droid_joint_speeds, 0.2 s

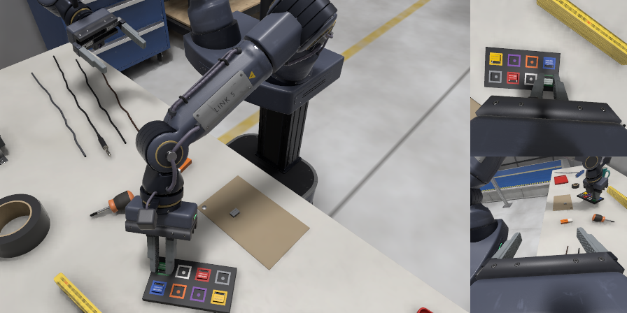R joints 2 34 -1 98 52 72 57, 456 -38 1036, -13 93 -36, 99 11 -6, 110. L joints 19 55 18 62 -60 49 54, 686 375 886, 35 24 -90, 57 -82 0, 17. Torso joints 507. Camera 816 683 1486, -49 -48 -72, -70 72 0

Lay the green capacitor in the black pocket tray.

[0.00, 0.00, 0.00, 0.00, 0.00, 0.00, 0.00, 0.00, 0.00, 0.00, 0.00, 0.01, 0.00, 0.00, 0.01, 0.75, 0.000]
